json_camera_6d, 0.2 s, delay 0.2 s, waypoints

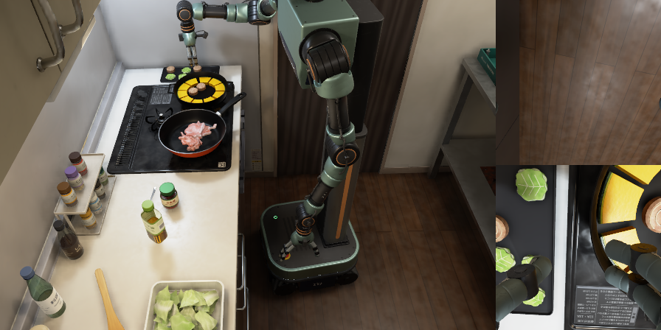R -249 -486 1976, 7 70 71, 11 71 -70, 42, tips 0 -30 146, 12 29 147, -12 29 146. L 208 367 1738, -4 77 63, 99 -6 12, 126, tips 0 75 145, 12 -74 147, -12 -74 147. Base. Camera 2063, -5 -70 -72
{"right": {"position": [-0.249, -0.486, 1.976], "rotation": [0.992, -0.126, 0.023, 0.106, 0.707, -0.699], "gripper": 0.042, "thumb": [0.000, -0.030, 0.146], "index": [0.012, 0.029, 0.147], "middle": [-0.012, 0.029, 0.146]}, "left": {"position": [0.208, 0.367, 1.738], "rotation": [-0.132, -0.633, 0.763, 0.991, -0.057, 0.124], "gripper": 0.126, "thumb": [0.000, 0.075, 0.145], "index": [0.012, -0.074, 0.147], "middle": [-0.012, -0.074, 0.147]}, "base": [0.000, 0.000, 0.000]}

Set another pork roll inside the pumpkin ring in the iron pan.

{"right": {"position": [-0.258, -0.524, 2.018], "rotation": [0.831, 0.367, -0.418, -0.553, 0.627, -0.548], "gripper": 0.042, "thumb": [0.000, -0.030, 0.146], "index": [0.012, 0.029, 0.147], "middle": [-0.012, 0.029, 0.146]}, "left": {"position": [0.208, 0.367, 1.738], "rotation": [-0.133, -0.635, 0.761, 0.990, -0.055, 0.126], "gripper": 0.126, "thumb": [0.000, 0.075, 0.145], "index": [0.012, -0.074, 0.147], "middle": [-0.012, -0.074, 0.147]}, "base": [-0.001, 0.000, 0.000]}
